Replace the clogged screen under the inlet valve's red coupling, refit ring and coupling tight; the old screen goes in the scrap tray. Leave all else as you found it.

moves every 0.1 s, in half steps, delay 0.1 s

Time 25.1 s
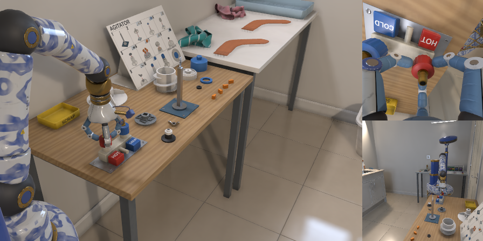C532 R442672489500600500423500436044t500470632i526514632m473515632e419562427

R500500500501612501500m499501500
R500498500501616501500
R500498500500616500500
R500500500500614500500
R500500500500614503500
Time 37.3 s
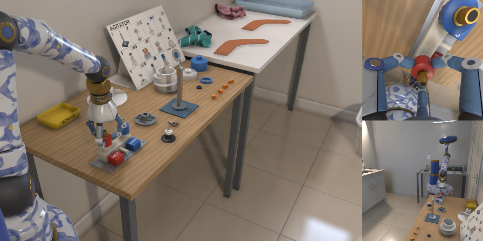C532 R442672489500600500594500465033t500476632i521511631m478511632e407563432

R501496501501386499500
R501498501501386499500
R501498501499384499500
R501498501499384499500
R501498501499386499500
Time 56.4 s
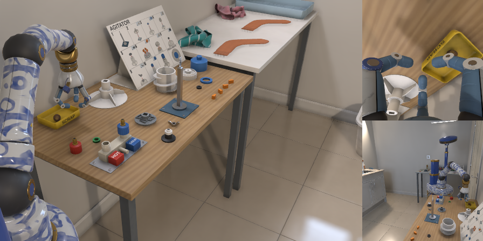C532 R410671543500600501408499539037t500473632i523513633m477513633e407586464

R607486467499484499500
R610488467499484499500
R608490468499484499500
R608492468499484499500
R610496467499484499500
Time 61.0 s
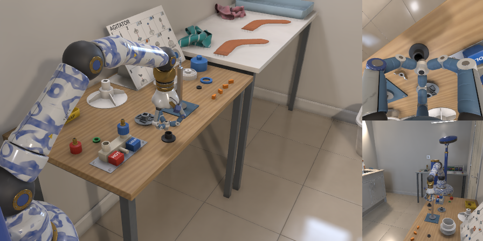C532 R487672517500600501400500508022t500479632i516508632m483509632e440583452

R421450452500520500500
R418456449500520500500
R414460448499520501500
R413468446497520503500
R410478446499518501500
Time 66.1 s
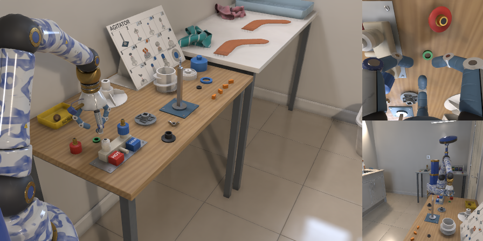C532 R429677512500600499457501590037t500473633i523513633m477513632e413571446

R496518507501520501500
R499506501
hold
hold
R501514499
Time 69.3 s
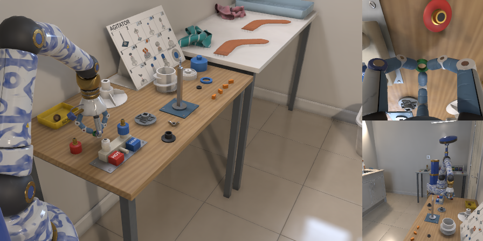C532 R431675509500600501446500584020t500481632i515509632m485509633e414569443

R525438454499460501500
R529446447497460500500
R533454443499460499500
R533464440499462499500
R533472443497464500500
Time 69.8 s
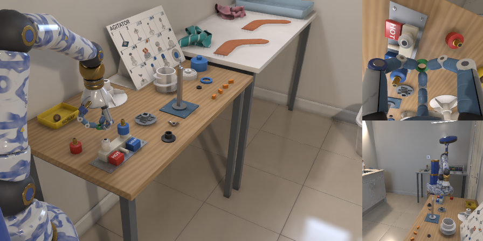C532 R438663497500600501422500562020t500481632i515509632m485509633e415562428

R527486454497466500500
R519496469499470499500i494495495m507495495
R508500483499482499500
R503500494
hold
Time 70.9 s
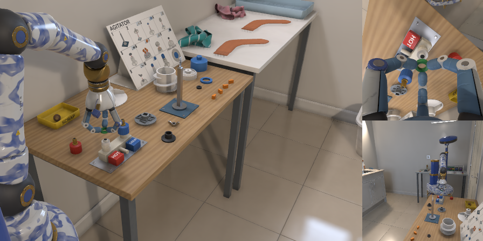C532 R442662489500600500410500544020t500481632i515509632m485509633e416561422

R500510500
R501510499
R501510499
R499510499
R499510499
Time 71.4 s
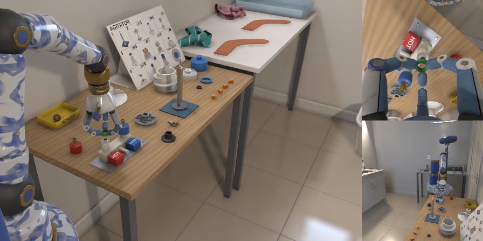C532 R442664489500600500410500545020t500480633i516507632m485508633e416561423

R500510500
R500510500
R500510500
R500510500
R500512500
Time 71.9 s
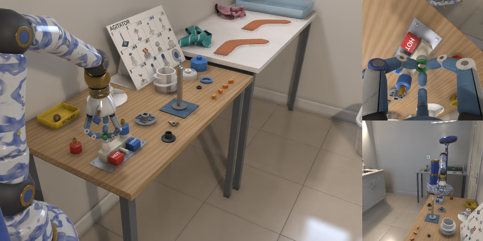C532 R442667489500600500410500544020t500480633i516507632m485508633e416561425

R500512500
R500510500
R500510500
R500508500i493497496m506493496
R500506500
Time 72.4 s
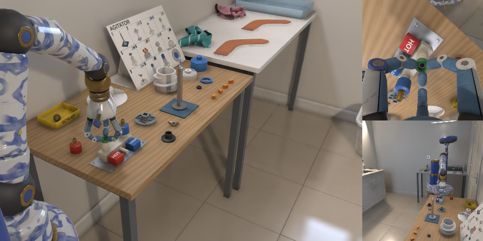C532 R442670489500600500410500545020t500480633i516507632m485508633e417562426

hold
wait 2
R500500500t500503499i497498498m503497498
Rt500500501i499500500m501500500
R500498500t500499500i501501500m499501500
R500496500t500498500i502501500m498501500
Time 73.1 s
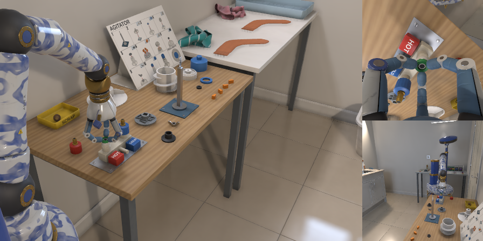C532 R442670489500600500410500545020t500480633i515508633m484508633e417562426

R500490500500498500500t500497500i503501500m497501500
R499484501500496500500t500493500i507505500m493505500
R490478504500486500500t500489500i511507500m490507500
R478478509500476500500t500491500
R459486516500470500500i506504500
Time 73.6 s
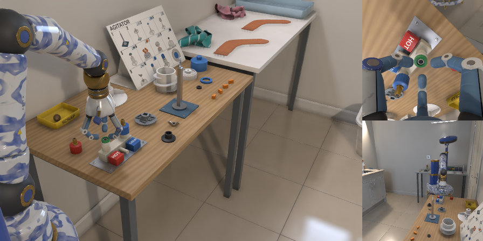C532 R440666490500600500407500536042t500470633i525514633m475514633e416561424

R444496524500466500500
R434506528500464500500m499501500
R434514528500464500500
R441524527500464500500
R449528524500466500500
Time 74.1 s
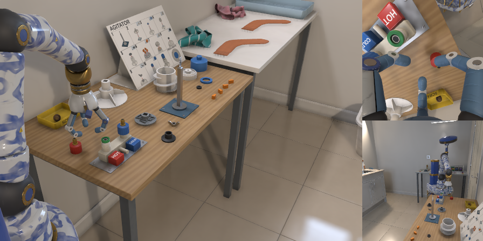C532 R423669497501600500400501501047t500468633i527516633m473515633e413562428

R463528515501468501500
R476522510501472501500
R490512504500482500500
R496504501
hold
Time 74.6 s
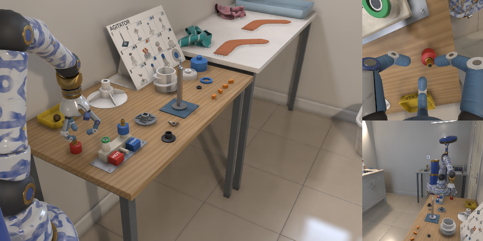C532 R419673499501600500401501484047t500468633i527516633m473515633e413564432

hold
R484516499
R472534498
R476550496
R491558497
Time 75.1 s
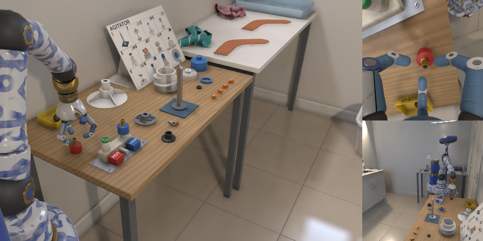C532 R415679498501600500401501485047t500468633i527516633m473515633e412565435

R500546500
R500526500500502503500
hold
R500502500500500500500
R500500500
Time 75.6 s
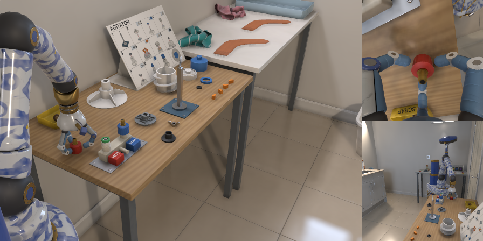C532 R414686498500600500401499485047t500468633i527516633m473515633e413567439

hold
Rt500502500i498499500m503499500
Rt500505500i496498500m505498500
Ri496498500m505497500
Ri496498500m505497499
Rt500506500i496498500m505497500
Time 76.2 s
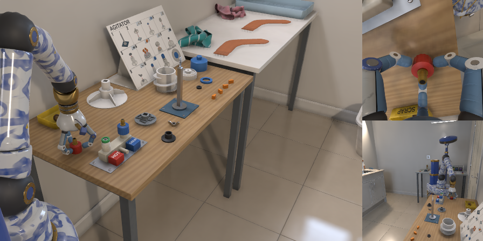C532 R414686498500600500401500485039t500472633i524514633m477513633e413567439

Ri496498500m505497500
Rt500502498i497498498m503498498
Rt500506495i490494494m510494493
Rt500511493i484490489m516491488
Rt500513493i482490488m518490488
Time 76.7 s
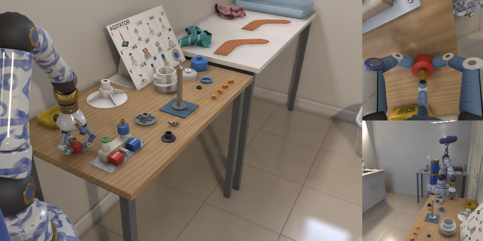C532 R414686498500600500401500485033t500475632i522512632m479512632e413567439

Rm517491489
R500494500
R500486500
R503480500500492500500
R506476497500484500500
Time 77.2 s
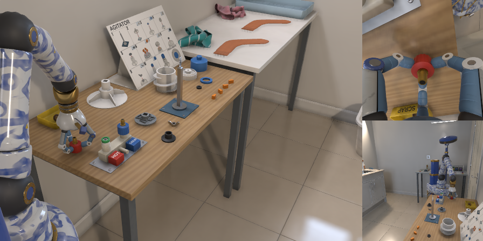C532 R414684498500600500401500485033t500475632i522512632m480512632e413566437

R513468496500476500500
R518460493500472500500
R527456490500468500500
R535454487500464500500
R539456485500462500500
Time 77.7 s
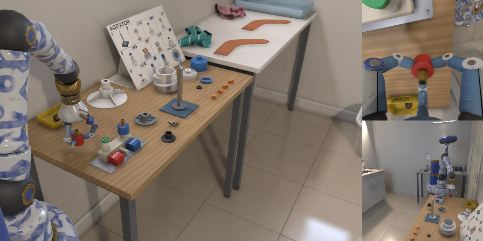C532 R419675497500600500408500461033t500475632i522512632m480512632e415563430

R542460485499462499500
R545462485499462499500
R548464482499462499500
R549468481500462500500
R549472484500464500500
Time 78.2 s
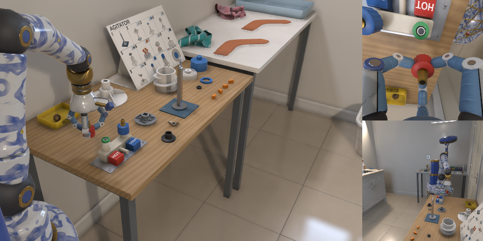C532 R431664492500600500427500432033t500475632i522512632m480512632e416561423

R546480484499464499500
R541486487499466499500i482492489
R531494488499468499500
R523500494501472499500
R513502496501484499500
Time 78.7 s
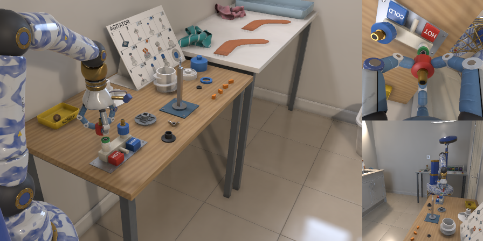C532 R441661489500600500451500413033t500475632i522512632m480512632e418560420

hold
hold
hold
R499502501
R499506501
R500510503
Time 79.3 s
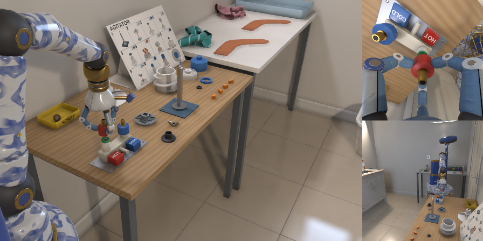C532 R442661489500600500455500411033t500475632i522512632m480512632e418560421

R500510503
R500510503500498500500
R499510501
R500512500e511502505
R500512500
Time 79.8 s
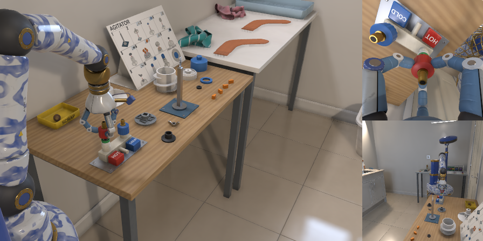C532 R442664489500600500456500410033t500475632i522512632m480512632e419561422

R503510500
R500510500
R500510500
R500512500
R500512500
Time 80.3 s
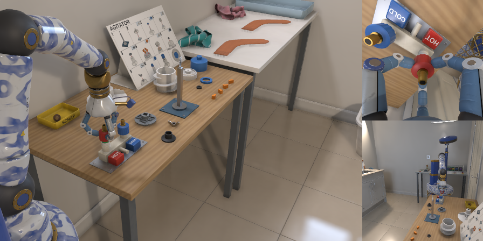C532 R442667489500600500456500410033t500475632i522512632m480512632e420561423

R500510500
R500510500
R500510500
R500510500
R500510500
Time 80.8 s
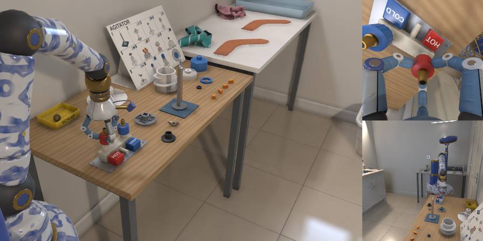C532 R442670489500600500456500410033t500475632i522512632m480512632e421562425

R500508500
hold
hold
R501502501500512500500
R501502501500528500500
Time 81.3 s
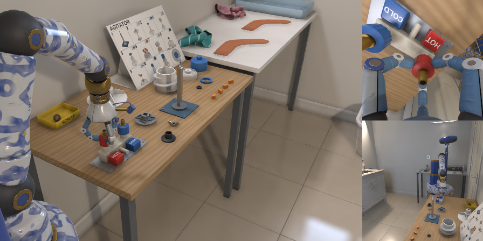C532 R442671489500600500455500411033t500476632i522513632m479512632e421562425

R501502501499548501500
R501502501499568501500t500511494i481492489
R500502500500590500500
R500502500500604500500
R500502500501612501500
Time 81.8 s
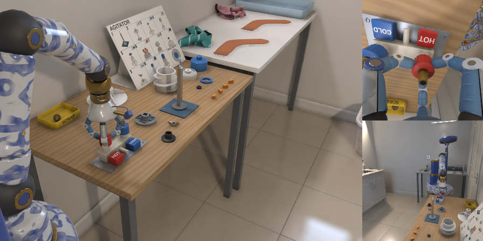C532 R442671489500600500413500450033t500476632i522513632m479512632e420562426

R500502500501614501500
R500502500501614501500
R500502500500614503500
R499502501500614503500
R499502501499614501500
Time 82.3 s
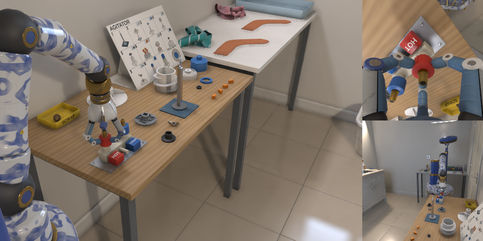C532 R442671489500600500412500547033t500476632i522513632m479512632e418562427

R499502501500612500500
R499502501501612501500
R499502501501614501500
R499502501501614501500
R500502503501614501500
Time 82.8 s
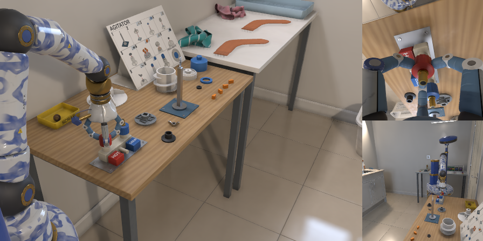C532 R442671489500600500493500600033t500476632i521513632m479512632e416562428

R500502503501612501500
R500502503501612501500
R500502503501614501500
R500502503501614501500
R500502503501614501500
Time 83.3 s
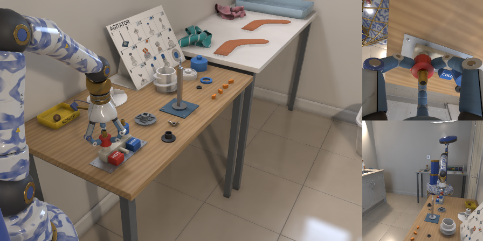C532 R442671489500600500586501550033t500476632i521513632m479512632e413562429

R500502503501614501500
R500502503500614500500m519492489
R500502503500614500500
R501504504503612500500
R501504504503612500500
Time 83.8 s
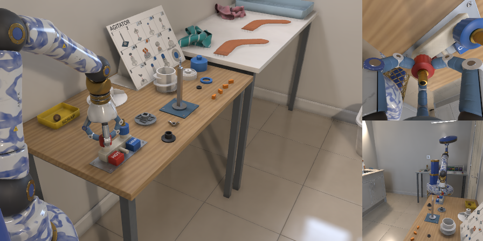C532 R442672489500600499593500462033t500476632i521513632m479512632e411563430

R501504504500614500500
R501504504500614500500
R503504503501614501500
R501504501501612501500
R501504501500606500500
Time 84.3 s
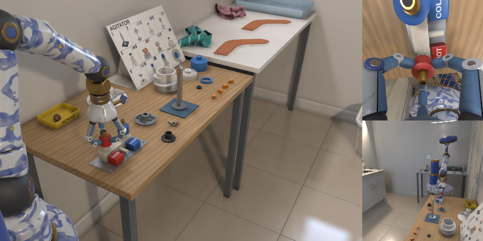C532 R442672489499600500507500400033t500476632i521514632m479512632e407563432

R501504501500568500500
R501504501500528500500
hold
hold
R500500500
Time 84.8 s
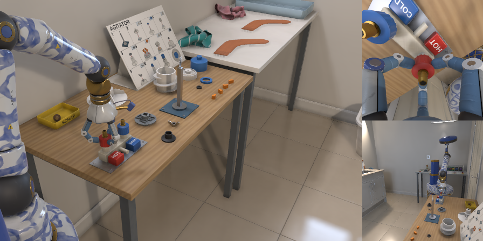C532 R442672489500600500477500403033t500476632i521514632m479513632e405564433

Rt500510495m519491488
hold
hold
R500500500
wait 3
Ri483491488m518492488
R500502500500498500500t500505498i491495495m509496495
R501504501500496500500t500499500i499500500m501500500
R501504499500494500500i501500500m499500500
R501504499500492500500t500498500i501501500m499501500
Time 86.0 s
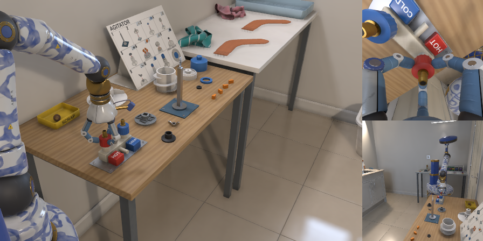C532 R442672489500600500479500402035t500475632i522514632m478513632e406563432

R501502499500474500500t500498500i502501500m499501500
R500502500500450500500t500497500i503502500m498502500
R500500500500422500500t500494501i505502501m495503500
R500500500499400499500i503501500
R500498500500388497500t500497500m497501500
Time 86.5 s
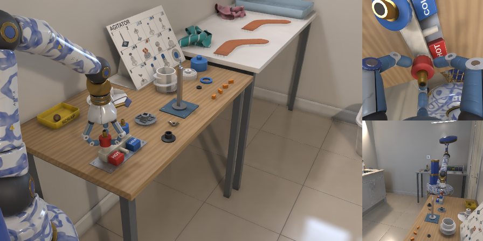C532 R442672489500600500532500405046t500469633i526516632m474516632e408563432

R500498500501384499500i501500500
R500500500500384500500
R501500501500386500500
R500500500499386499500
R500498500499386499500
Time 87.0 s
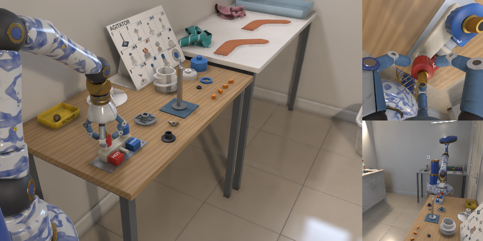C532 R442672489500600500600500490047t500468632i527516632m473516632e411562430

R500500500500386500500
R500500500500386500500
R500500500500384500500
R500498500499384499500
R500500500499386499500
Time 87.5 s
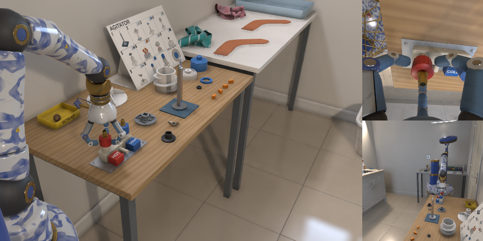C532 R442672489500600500567500574047t500468632i527516632m473516632e414562429

R500500500500386500500
R500500500500386500500
R500498500499386499500
R500500500499384499500
R500500500500384500500
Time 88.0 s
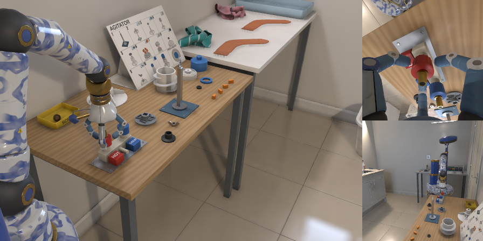C532 R442672489500600500470500595047t500468632i527516632m473516632e417562428

R500500500500386500500
R499500501500386497500
R499500501500386497500
R500500500499384499500
R500498500500384500500
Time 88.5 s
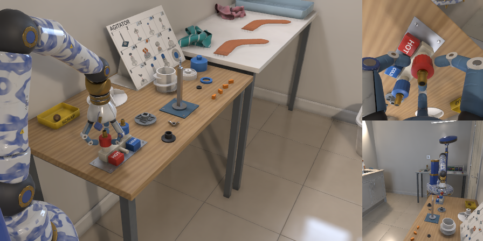C532 R442672489500600500401500512047t500468632i527516632m473516632e419562427

R500500500500386500500
R499500499499386499500
R499500499499386499500
R500498500500386500500
R501500499500392500500
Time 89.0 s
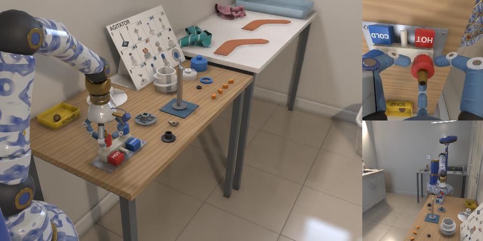C532 R442672489500600500431500428047t500468632i527516632m473516632e421562426

R500500500500430500500
hold
hold
hold
Rt500504500i496497500m504498500
R501500501500504500500
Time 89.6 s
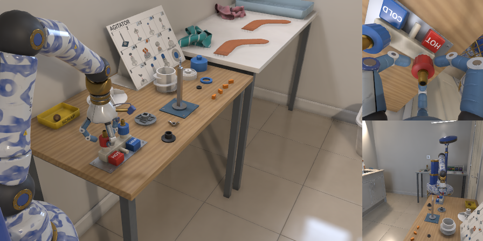C532 R442672489499600500456500410046t500469632i527516632m473515632e422562425

R501500501500506500500m504498500
R500500500500510500500t500504500i496498500m504498500
R500500500500526500500t500505500i500500501m504498500
R500500500500548500500i500501500m504498500
R500500500500578500500t500499500i499500500m500499500
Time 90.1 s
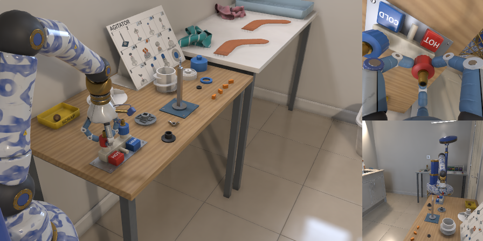C532 R442672489499600500439500421036t500475632i524513633m478514633e422562426

R501500499500602500500t500503498i491495495m506495496
R501500499501612501500t500508495i484491491m513492492
R500500500501614501500t500513493i481489488m517489488
R500498500500616500500i483490489
R500498500500616500500m516490489
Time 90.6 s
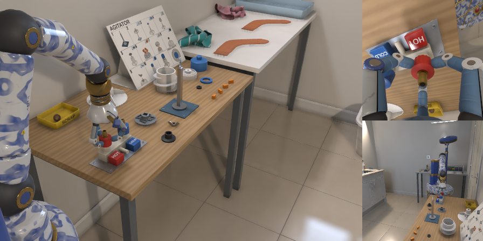C532 R442672489500600500400500507033t500475632i522512632m479512632e419562426

R500498500501614501500
R500498500501614501500
R500498500501616501500
R500498500501616501500
R500498500501614501500
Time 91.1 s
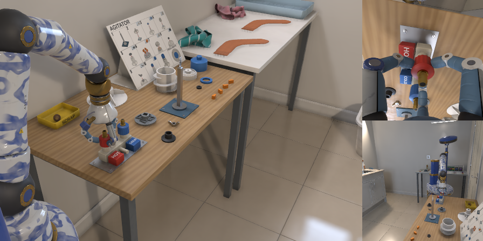C532 R442672489501600500456500590033t500475632i522512632m480512632e417562427

R500498500501614501500
R500498500501616501500
R500500500501616501500
R500500500503614500500
R501498501503614500500
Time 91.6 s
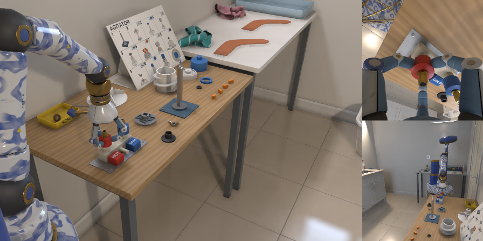C532 R442672489500600500554500584033t500475632i522512632m480512632e414562429

R501498501501616501500
R501500501501616501500
R501500501503614500500
R500500500503614500500
R501500501501614501500
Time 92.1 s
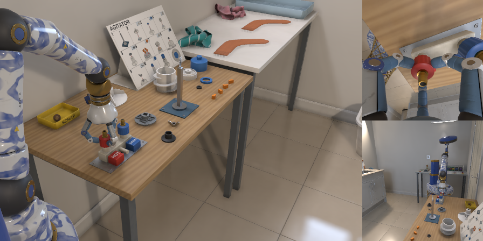C532 R442672489500600500600500496033t500475632i522512632m479512632e412562430

R501500501500616500500
R501500501500614500500
R501500501501614499500
R501500501501614499500
R501500501501616501500
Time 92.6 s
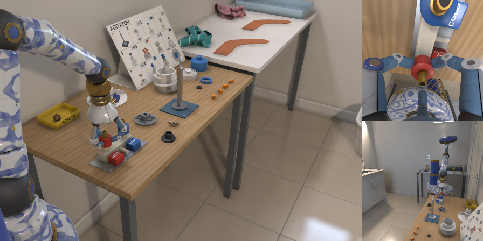C532 R442673489500600500547500412033t500475632i521512632m479512632e408563431

R501500501501616501500
R501500501500606500500
R501500501500568500500
R501500501500526500500
hold
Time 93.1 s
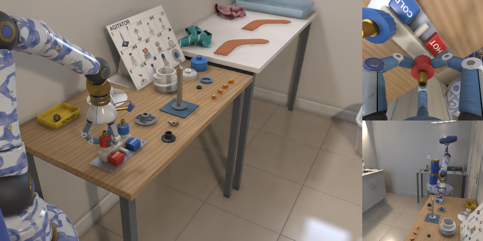C532 R442673489500600500477500403033t500475632i521512632m479512632e405564433

hold
Rt500509495i487492492m512492492
R503498500500496500500t500503499i495497498m505497498
R503498500500494500500t500499500i500500501m500500501
R501500501500490500500i501501500m499501500
R501500501500472500500t500498499i502501499m499501499
